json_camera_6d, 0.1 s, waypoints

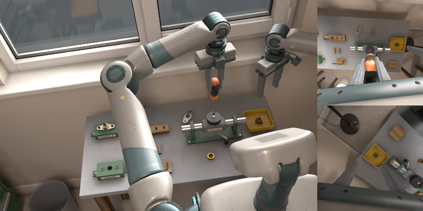R 442 -67 1294, 11 66 74, -82 49 -31, 78. L 205 -72 1174, 11 66 74, 95 -28 11, 31. Base. Camera 1151, -11 -66 -74
{"right": {"position": [0.442, -0.067, 1.294], "rotation": [0.565, 0.569, -0.597, -0.817, 0.487, -0.309], "gripper": 0.078}, "left": {"position": [0.205, -0.072, 1.174], "rotation": [-0.277, -0.695, 0.663, 0.954, -0.280, 0.105], "gripper": 0.031}, "base": [0.000, 0.000, 0.000]}

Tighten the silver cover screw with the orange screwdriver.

{"right": {"position": [0.442, -0.067, 1.292], "rotation": [0.561, 0.576, -0.594, -0.820, 0.486, -0.303], "gripper": 0.078}, "left": {"position": [0.205, -0.074, 1.170], "rotation": [-0.897, -0.253, 0.362, 0.426, -0.708, 0.563], "gripper": 0.022}, "base": [0.000, 0.000, 0.000]}
